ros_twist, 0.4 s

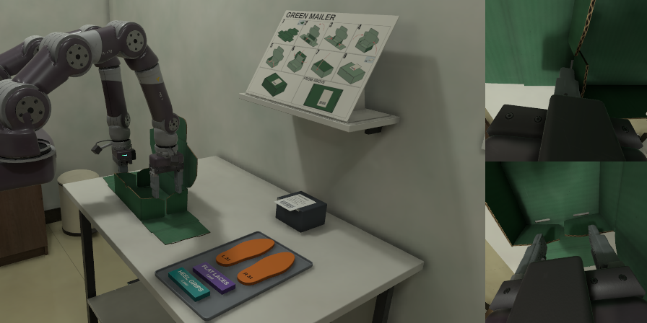R 464 -104 87, 1 -1 -100, 100 -4 1, 68. L 428 149 36, 0 -10 -99, -17 -98 10, 0. Base. Camera -124 -1204 632, 59 73 -33, 79 -61 5

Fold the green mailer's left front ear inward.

right_twist: {linear: {x: 0.001, y: -0.001, z: 0.000}, angular: {x: 0.00, y: 0.00, z: 0.00}}
right_gripper: {position: 0.069}
left_twist: {linear: {x: -0.059, y: -0.120, z: -0.001}, angular: {x: 0.00, y: 0.00, z: 0.00}}
left_gripper: {position: 0.000}
cmd_vel: {linear: {x: 0.000, y: 0.000}, angular: {z: 0.000}}
